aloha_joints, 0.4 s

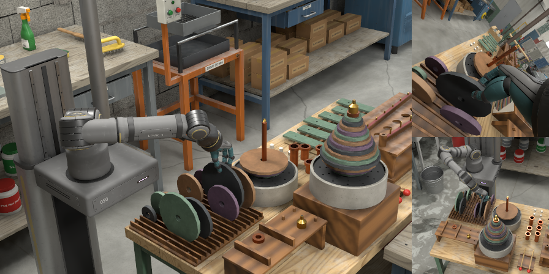R joints 46 67 91 103 -43 56 -42, 437 198 155, -1 1 -100, 0 100 1, 5, tips 13 31 105, 17 48 105, 4 49 105. Torso joints 579. Base. Camera 1501 -949 1089, -62 63 -47, 73 68 -4
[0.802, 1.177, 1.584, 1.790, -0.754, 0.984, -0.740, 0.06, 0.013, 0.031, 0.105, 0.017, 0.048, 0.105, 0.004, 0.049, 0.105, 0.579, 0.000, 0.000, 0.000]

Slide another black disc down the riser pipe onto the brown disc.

[0.802, 1.137, 1.658, 1.739, -0.710, 1.064, -0.721, 0.00, 0.018, 0.065, 0.085, 0.017, 0.028, 0.095, 0.005, 0.035, 0.098, 0.579, 0.000, 0.000, 0.000]
